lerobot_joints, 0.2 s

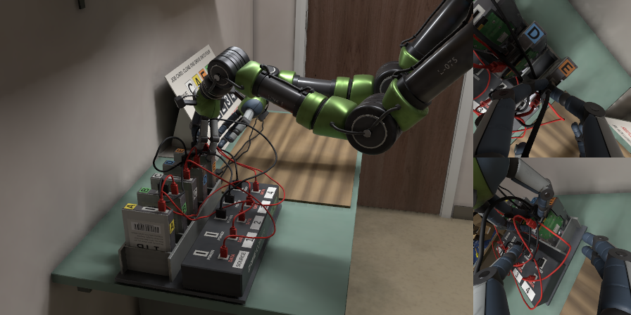R joints 1 24 69 82 -92 48, 675 -24 169, 44 70 -57, 55 -71 -44, 94, tips 0 -57 146, 12 55 148, -12 55 148. L joints -15 32 76 15 -66 139, 728 44 171, 22 12 -97, 64 -77 5, 18, tips 0 3 140, 12 -14 143, -12 -51 147. Torso joints 719. Base. Camera 318 1142 690, 24 -87 -43, -96 -26 -2
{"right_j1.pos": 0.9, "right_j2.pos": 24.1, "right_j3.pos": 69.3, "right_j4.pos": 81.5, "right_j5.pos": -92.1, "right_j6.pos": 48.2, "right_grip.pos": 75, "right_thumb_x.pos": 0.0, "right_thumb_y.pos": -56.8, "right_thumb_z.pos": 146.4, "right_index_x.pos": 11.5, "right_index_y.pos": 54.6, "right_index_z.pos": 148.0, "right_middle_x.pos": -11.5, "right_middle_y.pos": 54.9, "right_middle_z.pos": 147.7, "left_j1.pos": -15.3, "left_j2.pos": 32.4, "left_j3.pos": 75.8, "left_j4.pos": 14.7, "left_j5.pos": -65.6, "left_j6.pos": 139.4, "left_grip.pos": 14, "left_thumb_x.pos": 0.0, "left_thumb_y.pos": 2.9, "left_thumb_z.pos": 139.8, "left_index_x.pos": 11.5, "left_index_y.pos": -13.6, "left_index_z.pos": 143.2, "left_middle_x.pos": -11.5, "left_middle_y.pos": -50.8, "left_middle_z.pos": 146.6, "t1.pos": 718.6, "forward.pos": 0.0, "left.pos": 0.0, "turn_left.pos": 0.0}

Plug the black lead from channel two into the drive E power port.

{"right_j1.pos": 1.2, "right_j2.pos": 25.3, "right_j3.pos": 66.7, "right_j4.pos": 82.6, "right_j5.pos": -92.1, "right_j6.pos": 46.9, "right_grip.pos": 80, "right_thumb_x.pos": 0.0, "right_thumb_y.pos": -59.5, "right_thumb_z.pos": 145.8, "right_index_x.pos": 11.5, "right_index_y.pos": 58.3, "right_index_z.pos": 147.2, "right_middle_x.pos": -11.5, "right_middle_y.pos": 58.4, "right_middle_z.pos": 146.9, "left_j1.pos": -15.3, "left_j2.pos": 32.4, "left_j3.pos": 75.5, "left_j4.pos": 14.9, "left_j5.pos": -65.5, "left_j6.pos": 139.3, "left_grip.pos": 2, "left_thumb_x.pos": 0.0, "left_thumb_y.pos": 0.0, "left_thumb_z.pos": 139.2, "left_index_x.pos": 11.5, "left_index_y.pos": -5.9, "left_index_z.pos": 140.2, "left_middle_x.pos": -11.5, "left_middle_y.pos": -51.1, "left_middle_z.pos": 146.6, "t1.pos": 718.5, "forward.pos": 0.0, "left.pos": -0.2, "turn_left.pos": 0.0}
